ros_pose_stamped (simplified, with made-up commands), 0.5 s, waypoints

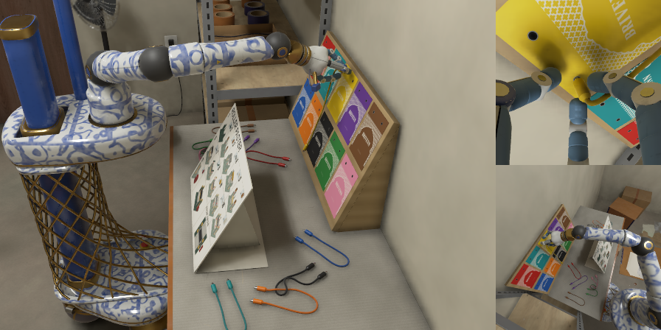R 777 -140 335, 84 29 -46, -44 86 -26, 26, tips 0 -26 148, 16 9 147, -16 9 147. Base. Camera 327 -1496 963, 10 81 -57, 99 -12 -1
pose: {position: {x: 0.7765, y: -0.1401, z: 0.3348}, orientation: {x: -0.264, y: 0.813, z: 0.009, w: 0.518}}
gripper: {position: 0.0256}
thumb: {thumb_x: 0.0000, thumb_y: -0.0264, thumb_z: 0.1483}
index: {index_x: 0.0159, index_y: 0.0088, index_z: 0.1465}
middle: {middle_x: -0.0155, middle_y: 0.0087, middle_z: 0.1468}
base: {forward: 0.0000, left: 0.0000, turn_left: 0.000}

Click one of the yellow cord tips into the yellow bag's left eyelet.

pose: {position: {x: 0.7756, y: -0.1319, z: 0.3228}, orientation: {x: -0.217, y: 0.812, z: -0.062, w: 0.538}}
gripper: {position: 0.0201}
thumb: {thumb_x: 0.0000, thumb_y: -0.0180, thumb_z: 0.1467}
index: {index_x: 0.0163, index_y: 0.0093, index_z: 0.1462}
middle: {middle_x: -0.0164, middle_y: 0.0091, middle_z: 0.1468}
base: {forward: 0.0001, left: 0.0006, turn_left: 0.000}
